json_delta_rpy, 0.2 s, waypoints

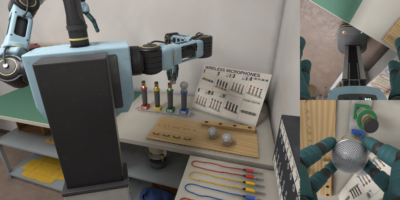R 500 -423 1035, -1 0 -100, 92 -39 -1, 32, tips 19 -25 130, 19 24 130, -19 24 131, -19 -24 130. L 483 38 1338, 0 0 -100, 0 -100 0, 112, tips 19 66 131, 19 -66 131, -19 -66 131, -19 66 131. Base. Camera -713 -133 1441, 91 -11 -40, -14 -99 -6

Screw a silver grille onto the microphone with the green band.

{"right": {"position": {"x": 38.0, "y": 8.4, "z": 4.9}, "rotation": {"roll": -0.1, "pitch": -0.4, "yaw": 6.5}, "grip": 0.15, "thumb": {"thumb_x": -0.4, "thumb_y": 9.3, "thumb_z": -2.4}, "index": {"index_x": 0.0, "index_y": -14.5, "index_z": -4.4}, "middle": {"middle_x": 0.0, "middle_y": -15.5, "middle_z": -5.3}, "ring": {"ring_x": 0.0, "ring_y": 14.7, "ring_z": -4.6}}, "left": {"position": {"x": 0.0, "y": -0.1, "z": -0.1}, "rotation": {"roll": -0.1, "pitch": 0.0, "yaw": 0.0}}}
